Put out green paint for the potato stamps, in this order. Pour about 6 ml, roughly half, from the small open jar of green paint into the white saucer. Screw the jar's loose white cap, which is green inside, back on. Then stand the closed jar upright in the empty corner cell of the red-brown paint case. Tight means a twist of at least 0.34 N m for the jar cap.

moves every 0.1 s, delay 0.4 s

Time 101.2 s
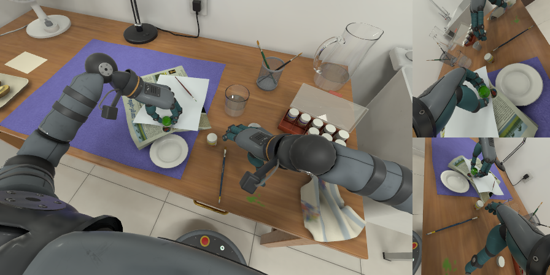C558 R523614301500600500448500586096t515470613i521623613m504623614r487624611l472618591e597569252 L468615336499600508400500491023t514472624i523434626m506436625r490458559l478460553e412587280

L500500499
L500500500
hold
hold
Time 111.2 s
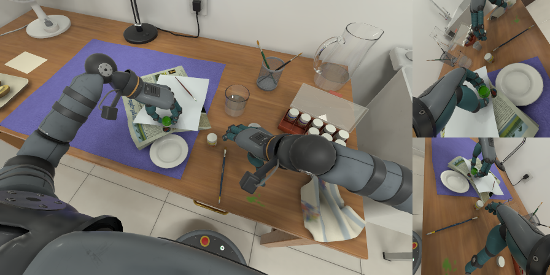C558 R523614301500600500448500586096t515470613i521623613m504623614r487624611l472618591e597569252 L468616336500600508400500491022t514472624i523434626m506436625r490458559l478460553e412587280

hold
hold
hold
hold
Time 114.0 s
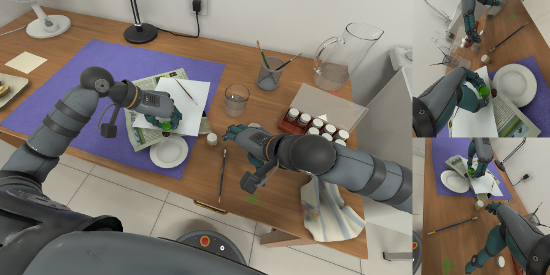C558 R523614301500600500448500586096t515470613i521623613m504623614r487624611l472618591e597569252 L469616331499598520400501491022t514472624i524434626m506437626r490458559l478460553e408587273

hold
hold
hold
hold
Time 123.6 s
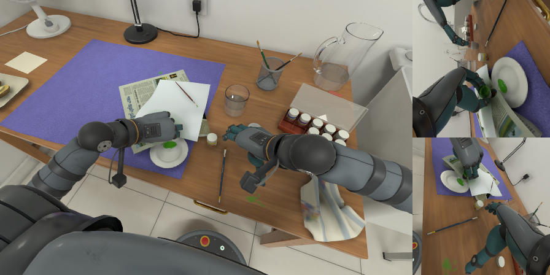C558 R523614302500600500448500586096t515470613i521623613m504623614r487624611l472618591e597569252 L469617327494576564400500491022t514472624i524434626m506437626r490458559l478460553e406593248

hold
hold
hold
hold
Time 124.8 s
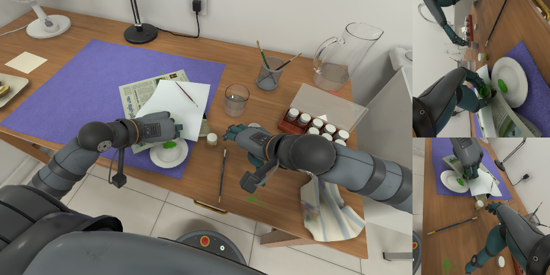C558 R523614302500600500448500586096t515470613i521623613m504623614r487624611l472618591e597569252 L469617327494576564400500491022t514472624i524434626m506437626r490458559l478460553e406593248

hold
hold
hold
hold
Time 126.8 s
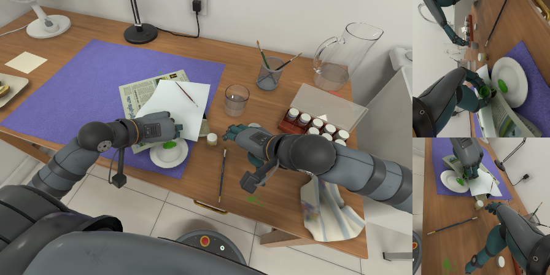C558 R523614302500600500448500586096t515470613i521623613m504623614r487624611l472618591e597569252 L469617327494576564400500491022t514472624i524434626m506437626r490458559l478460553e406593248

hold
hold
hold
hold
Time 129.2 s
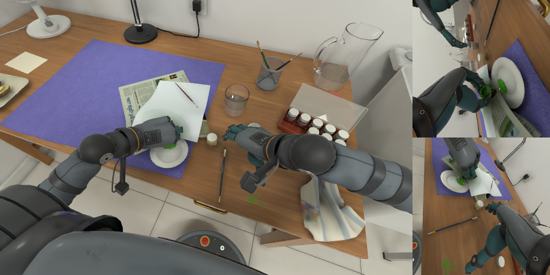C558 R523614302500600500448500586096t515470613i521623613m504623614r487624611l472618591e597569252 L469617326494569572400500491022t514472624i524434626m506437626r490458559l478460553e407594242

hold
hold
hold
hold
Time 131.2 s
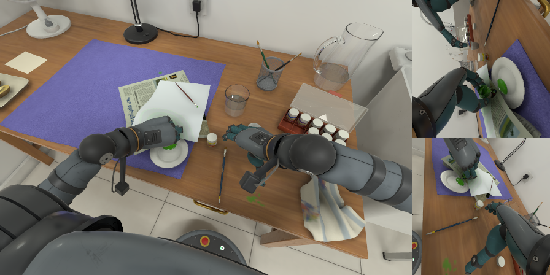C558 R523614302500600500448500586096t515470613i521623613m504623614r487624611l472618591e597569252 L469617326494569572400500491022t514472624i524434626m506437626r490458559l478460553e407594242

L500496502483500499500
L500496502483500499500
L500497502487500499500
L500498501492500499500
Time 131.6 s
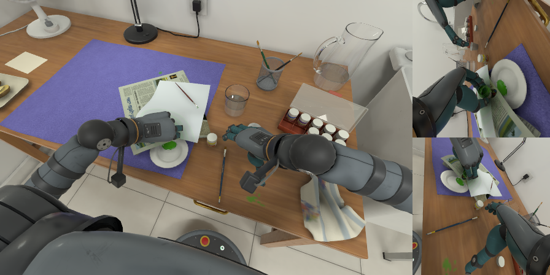C558 R523614302500600500448500586096t515470613i521623613m504623614r487624611l472618591e597569252 L469617327495581559400500491022t514472624i524434626m506437626r490458559l478460553e405592251

L500499499496500499500
hold
L500499502497500500500
L500499506494500499500
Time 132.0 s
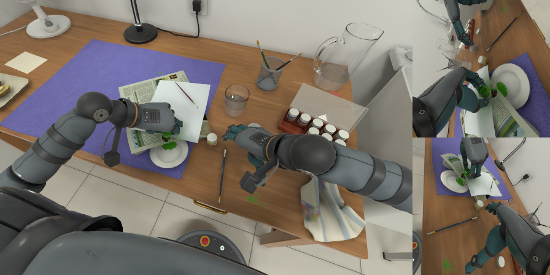C558 R523614301500600500448500586096t515470613i521623613m504623614r487624611l472618591e597569252 L469616327496593538400500491022t514472624i524434626m506437626r490458559l478460553e404588263

L499498511490500499500
L499497514487500499500
L499497516486500499500
L499498516485500499500
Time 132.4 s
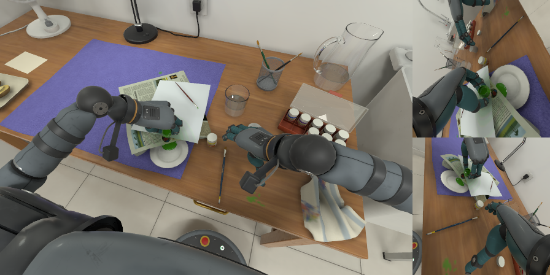C558 R523614301500600500448500586096t515470613i521623613m504623614r487624611l472618591e597569252 L469616327497595532400500491022t515472624i524434626m506437626r490458559l478460553e404587266

L499501516485500498500
L499504516486500498500
L500507515486500499500
L500508514485500499500
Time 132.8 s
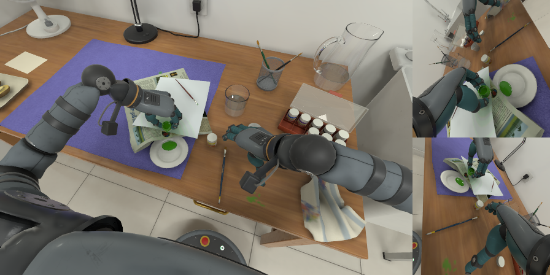C558 R523614301500600500448500586096t515470613i521623613m504623614r487624611l472618591e597569252 L469616333499599514400500491022t515472624i524434626m506437626r490458559l478460553e408585276

L500509514486500499500
L500509514487500499500
L500509513490500499500
L500508511493500500500
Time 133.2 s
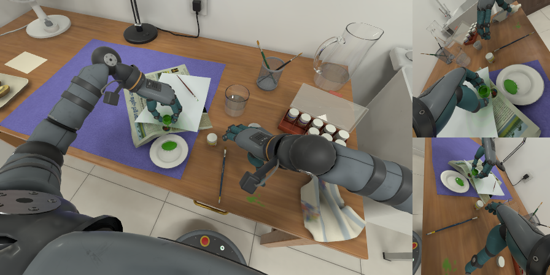C558 R523614301500600500448500586096t515470613i521623613m504623614r487624611l472618591e597569252 L468618340501600490400500491022t515472624i524434626m506437626r490458559l478460553e417585288

L500508509496500500500
L500507507498500500500
L499506506
L500505506
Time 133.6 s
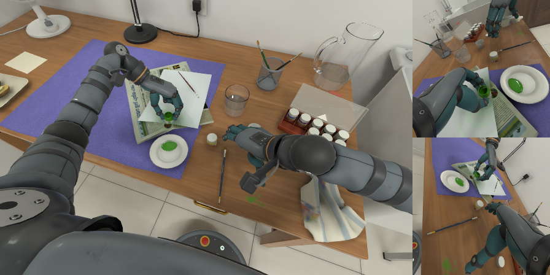C558 R523614301500600500448500586096t515470613i521623613m504623614r487624611l472618591e597569252 L468622345503595470400501491022t515472624i524434626m506437626r490458559l478460553e427582298

L500504504
L500502501
hold
hold
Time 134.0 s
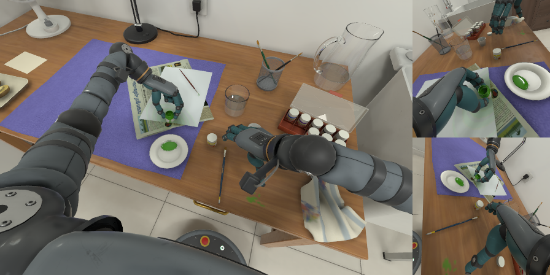C558 R523614301500600500448500586096t515470613i521623613m504623614r487624611l472618591e597569252 L468625349503594466400501491022t515472624i524434626m506437626r490458559l478460553e433579303

hold
hold
hold
hold
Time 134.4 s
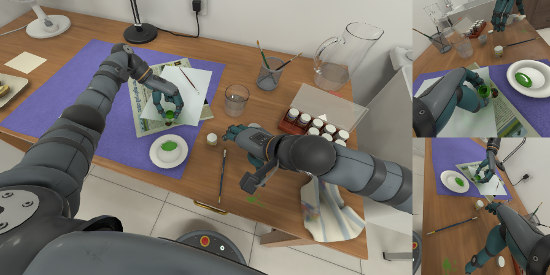C558 R523614301500600500448500586096t515470613i521623613m504623614r487624611l472618591e597569252 L468627351503594466400500491022t515472624i524434626m506437626r490458559l478460553e435578304

hold
hold
hold
hold
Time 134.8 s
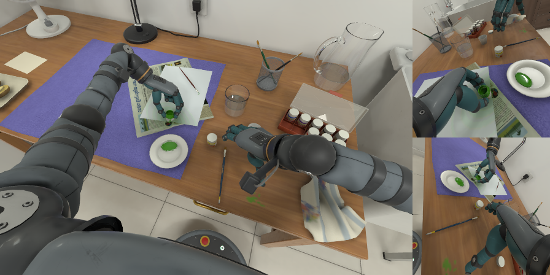C558 R523614301500600500448500586096t515470613i521623613m504623614r487624611l472618591e597569252 L468627351503594466400500491022t515472624i524434626m506437626r490458559l478460553e435578304

hold
hold
hold
R499499499
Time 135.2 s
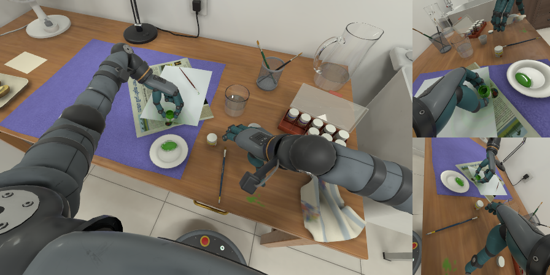C558 R523614301500600500448500586096t515470613i521623613m504623614r487624611l472618591e597569252 L467627351503594466400500491022t515472624i524434626m506437626r490458559l478460553e435578304

R494499501
R486500503
R474500506500501500500
R463500509
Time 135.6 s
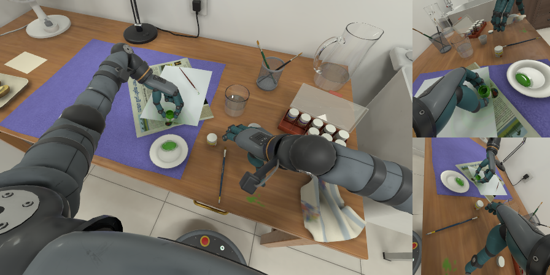C558 R523614301500600500448500586096t515470613i521623613m504623614r487624611l472618591e597569252 L467627351503594466400500491022t515472624i524434626m506437626r490458559l478460553e435578304

R458499510500501500500e465505532
R458499510e463502530
R458499510500501500500
R458499510
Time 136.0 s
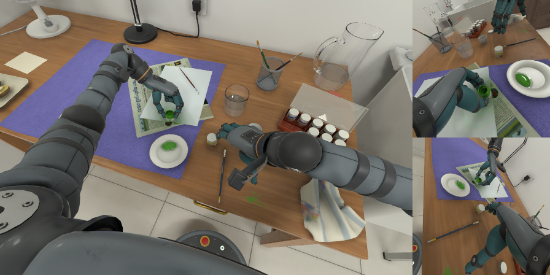C558 R517614303500600500449500586096t515470613i521623613m504623614r487624611l472618591e592571258 L467627351503594466400500491022t515472624i524434626m506437626r490458559l478460553e435578304

R460499510501501501500
R462501509
R465504508
R468505507501501500500
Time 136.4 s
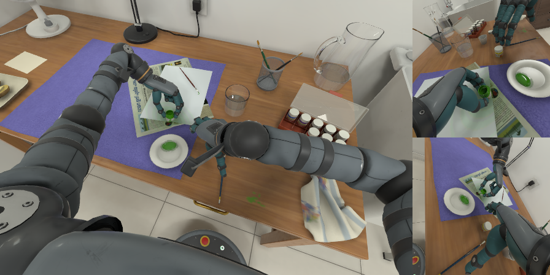C558 R498614308501600499450501587096t515470613i521623613m504623614r487624611l472618591e575573271 L468627351503594466400500491022t515472624i524434626m506437626r490458559l478460553e435578304

R473506505
R478507504
R486506503e486498502
R492503501e492498501
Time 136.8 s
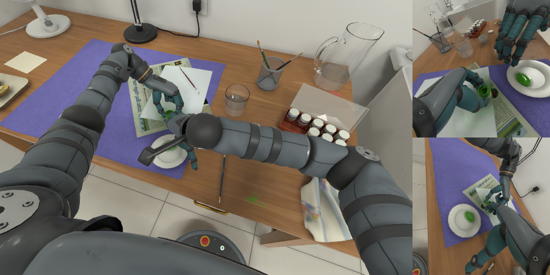C558 R480614313500600499451501587096t515470613i521623613m504623614r487624611l472618591e558574277 L468627351503594466400500491022t515472624i524434626m506437626r490458559l478460553e435578304

R497500500
R499500499
hold
hold
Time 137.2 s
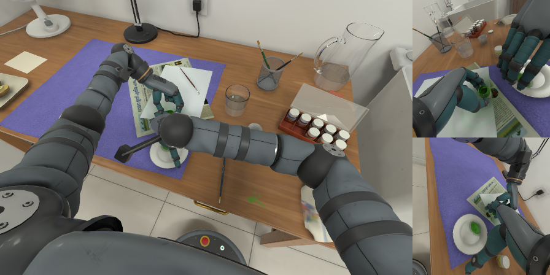C559 R470615320501600500453500588096t515470613i521623613m504623614r487624611l472618591e548572283 L468624356503594466400500493022t515472624i524434626m506437626r490458559l478460553e436576309

R501505498t500501501i500499501m500499501r500499500l500501499
R501512498t500503502m500499500r500495503l500497502
R502519499t500502501m500498502r500497502
R502523498t500504502i500498502m500498502r500497503
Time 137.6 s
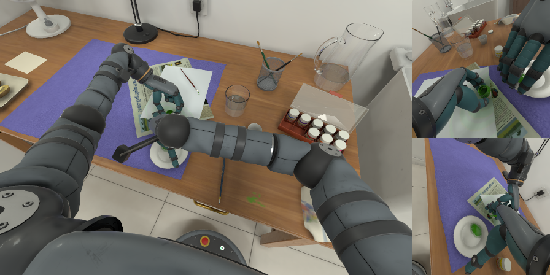C559 R469616321500600500453500588096t515470613i521623613m504623614r487624611l472618591e547572283 L468625356503594466400500493022t515472624i524434626m506437626r490458559l478460553e436576310

R501519498i500498501m500499501
R500512498t500501500i500498501m500498501
R501505499
Rt500504502i500497502m500497501
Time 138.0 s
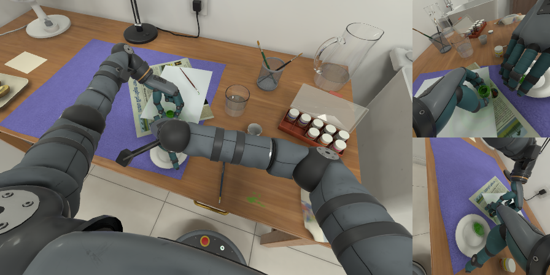C559 R470621321500600500453500588096t515472614i521622614m504622615r488620613l472614595e547575282 L468625356503594466400500493022t515472624i524434626m506437626r490458559l478460553e436576310

Rt500500501i500500501m499500500
R500499499t500504502i500499500m500499500r500496502l499500500
Rt500500501i500499501m500499502l499492506
Rt500504502i500496503m500496503r500494504l500489507
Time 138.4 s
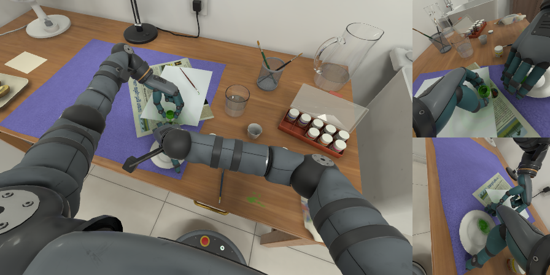C559 R470627321500600500453500588096t515475615i521620615m504620617r488619615l472613596e547578280 L468625356503594466400500493022t515472624i524434626m506437626r490458559l478460553e436576310

Rt500503502m500496503r500495503l500492505
Rt500503502i500495503m500495503r500495503l500497502
Rt500502501i500495503m500495503r500494503
Rt500502501i500495503m500495503r500495502
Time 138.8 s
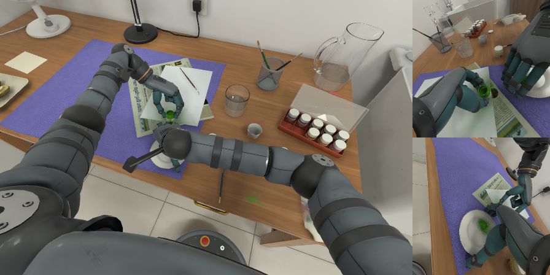C559 R470627321500600500453500588096t515478617i521618616m504619618r488616616l472609599e547578280 L468625356503594466400500493022t515472624i524434626m506437626r490458559l478460553e436576310

Rt500502501i500497502m500495503r500495501l500497502
Rt500505502i500499500m500500499r500500501l500503498
Rt500511503i500497501m500499499r500501500
Rt500515504i500494502m500498500
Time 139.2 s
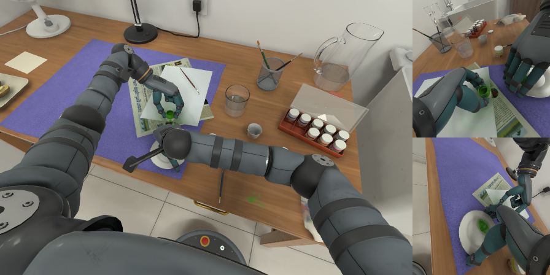C559 R470627321500600500453500588096t515481619i521613620m504613622r488610620l472602604e547578280 L468625356503594466400500493022t515472624i524434626m506437626r490458559l478460553e436576310

Rt499512503i500492503m500495501r500497501
Rt498509502i500490503m501493501r500495501
hold
Rm501494501
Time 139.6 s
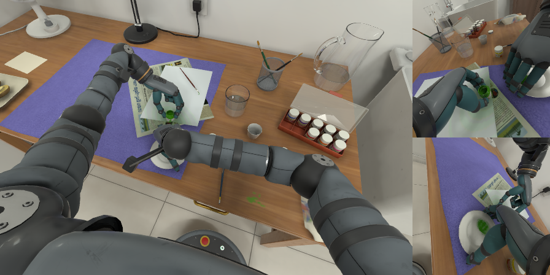C558 R470629315500600500452500588096t516483621i521613620m504613622r488608621l472604603e547580276 L468627351503594466400500491022t515472624i524434626m506437626r490458559l478460553e436578304

hold
hold
R501497498
R501494498t498510502i499492503m500495501r501498501
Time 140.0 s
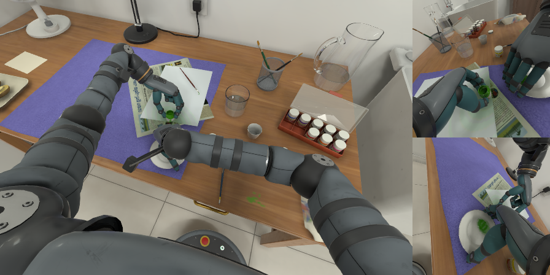C558 R470629315500600500452500588096t516484621i521612620m504612622r487608621l472605602e547580276 L468627351503594466400500491022t515472624i524434626m506437626r490458559l478460553e436578304

R501489498
R502486497
R502485497t497509502r500495501
R502486498
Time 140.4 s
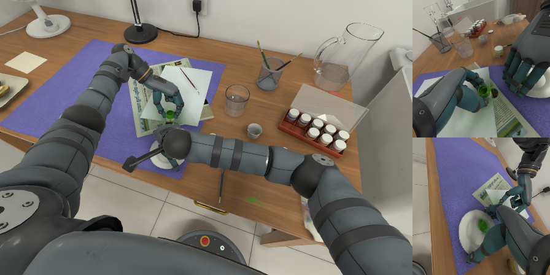C559 R470627320500600500453500588096t516484621i521612620m504612622r487608621l472605602e547578280 L468625356503594466400500493022t515472624i524434626m506437626r490458559l478460553e436576310

R501490498
R501494498m501495501r501497501e501494503
R501496499
hold
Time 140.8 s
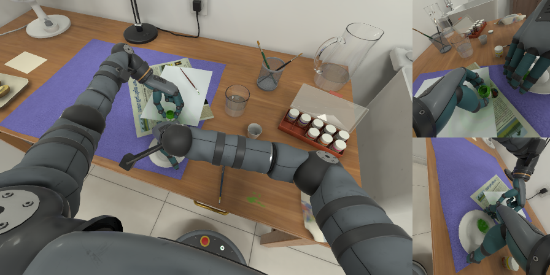C559 R470621320500600500453500588096t515485621i521613620m503612622r488608621l472605602e548576281 L468625356503594466400500493022t515472624i524434626m506437626r490458559l478460553e436576309

hold
hold
hold
Rt499509502
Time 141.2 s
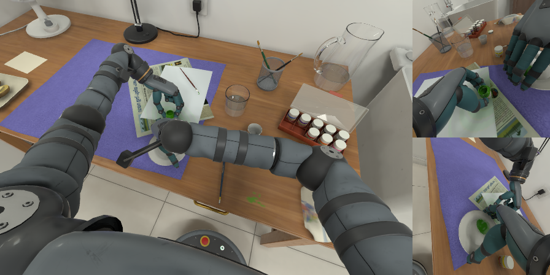C559 R470618320500600500453500588096t515484621i521612620m504612622r488608621l472605602e548574282 L468625356503594466400500493022t515472624i524434626m506437626r490458559l478460553e436576310

hold
hold
hold
hold
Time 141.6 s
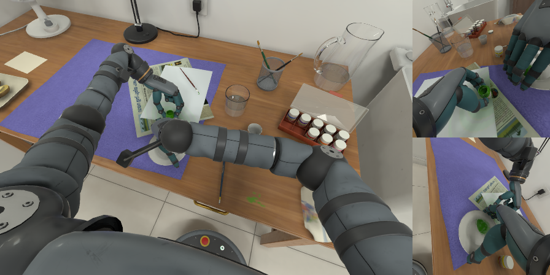C559 R470618320500600500453500588096t514484621i521612620m504612622r488608621l472605602e548574282 L468624356503594466400500493022t515472624i524434626m506437626r490458559l478460553e436576309

hold
hold
Rt499508502r500496501
R502499498 Lt500494499i500503499m500502499
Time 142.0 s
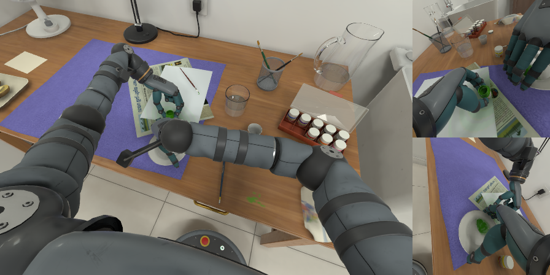C559 R470618320500600500453500588096t515484621i521612620m504612622r488608621l472605602e548574282 L468624356503594466400500493022t515472624i524434626m506437626r490458559l478460553e435576309

R507499495 Lt500499500i500501500m500501500
R515498492 Lt500501500i500499500m500499500
R525496487 Lt500501500i500498500m500498500
R532495484 Lt500502500i500498500m500498500
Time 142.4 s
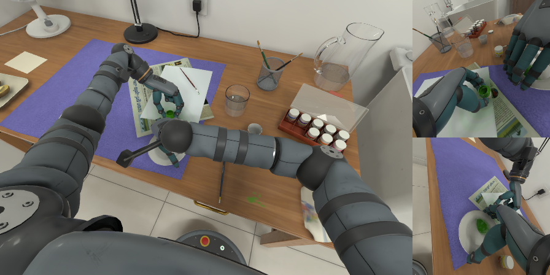C559 R470618320500600500453500588096t515484621i521612620m504612622r488608621l472605602e548574282 L468624356503594466400500493022t515472624i524434626m506437626r490458559l478460553e436576309

R536496483 L501499498t500502500i500497500m500497500
R537498483 Lt500506500i500494500m500492500r500500502l500500502
R538499483e537497486 Lt500510500i500491500m500488500r500500503l500500503
R539500483e538495483 Lt500507500m500491500r500500504l500500503
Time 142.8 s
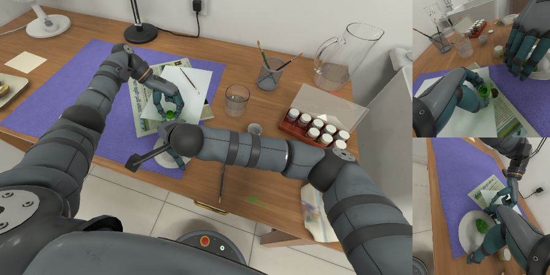C559 R477617316500600500453500588096t515484621i521612620m504612622r488608621l472605602e555574281 L468625356503594466400500493025t515474625i524432626m506435626r490458559l478460553e436576309

R540502483 Li500497500
R540503482 L500498498r500500502l500500502
R540503483 L500494498r500500502
R541503484 L501489499l501500501
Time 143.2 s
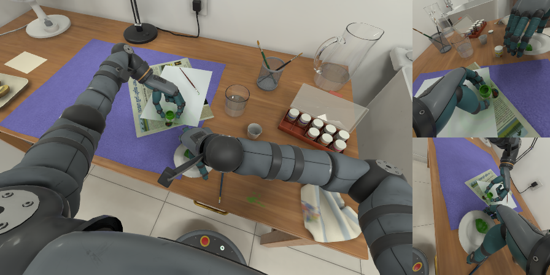C558 R493618304500600501452499588096t515484621i521612620m504612622r488608621l472605602e572577271 L468627351503594466400500491039t515480625i524426626m506427626r490459561l478460555e436578304

R541503483 L501483499l501500501
R539503483 L501478498500499500500r500501501
R535505485e525485465 L503477497500498500500l500501501
R530508488 L506479497501496501500t501502500i500498500m500498500r500501501
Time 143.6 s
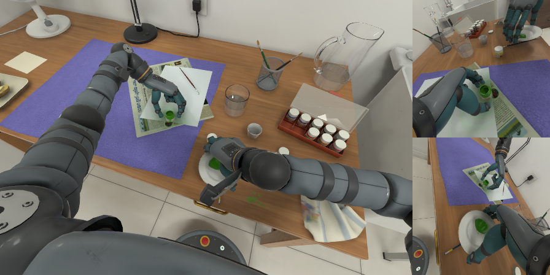C558 R510619297500600501452499588096t515484621i521612620m504612622r488608621l472605602e588575259 L468626351503594466400500491046t514484625i524422626m506423626r490459564l478460558e435578304

R523512491 L510482496502492501500
R516515493 L514484494503489501500t500502500
R510515496 L518487492503487502500l501500500
R506512498t500508502i499492503 L521490491504485502500
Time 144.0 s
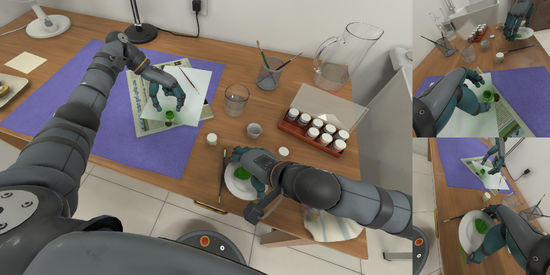C558 R527621290500600501452500587096t515484621i521612620m504612622r488608621l472605602e602570242 L468617351504594466401500490046t514484625i524422626m506423626r490459565l478460559e433577304

R503508498 L521491491504484501500
R501505498 L522490490504484501500
L523490491504484501500
L522490491504484502500
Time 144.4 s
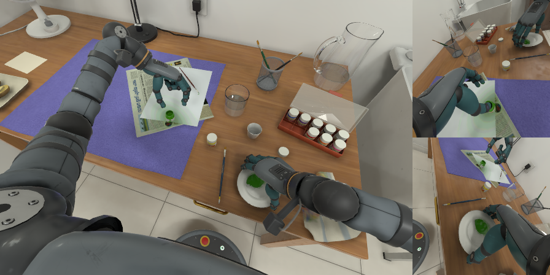C558 R535627288500600500452500587096t515484621i521612620m504612622r488608621l472605602e605569233 L474610349506596471403498475050t515486625i524421626m506421626r490460566l478461559e428580300

L520491491503485502500
L517492492503487501500
L512495494502491500500
Rt499505501i500494502m500497501r500497501 L507497497501495500500
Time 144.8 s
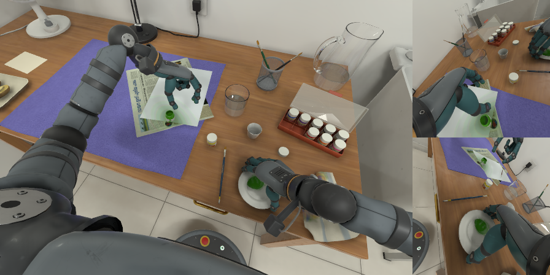C558 R536629287500600500452500588096t516484621i521612621m504612622r488607621l472605602e605569233 L484606346510597480413499452050t515486625i524421626m506421626r490460566l479461559e425584295

Rt500501500i500499500m500499500r500499500 L503498498501498500500
Rt500499500i500501500m500501500r500501500l500501499
Rt500499499i500502499m500502499r500502499l500502499
Rt500498499i500502499m500502498r500502499l500503498
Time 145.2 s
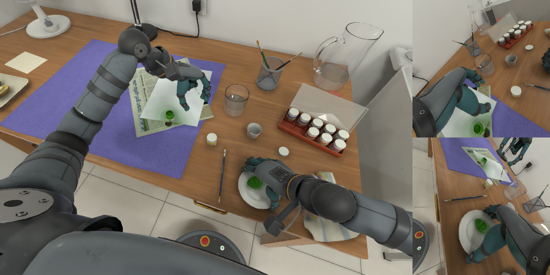C558 R536629287500600500452500588096t516484621i521612621m504612622r488607621l472605602e605569233 L491603343511598486423500436050t515486625i524421626m506421626r490460566l479461559e425586294

Rt500498498i500502498m500503498r500503498l500503498
Rt500495497i500506495m500506495r500508495l501505496
Rt501490494i500508494m500509494r500513491l499511492
Rt498492495m500506495
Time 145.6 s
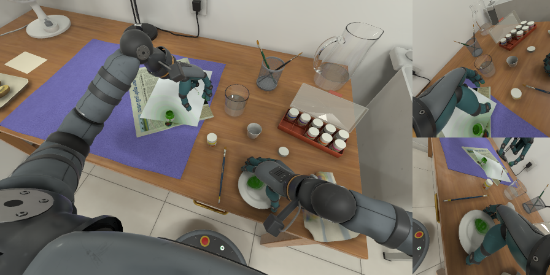C558 R536629287500600500452500588096t516482620i521614620m504613622r487609620l472606601e605570233 L492602343512599487425500434050t515486625i524421626m506421626r490460566l479461559e426586294

Rt496495496i500503498r500506496l499506495
Rt499498498l500504496
Rl499504496
hold
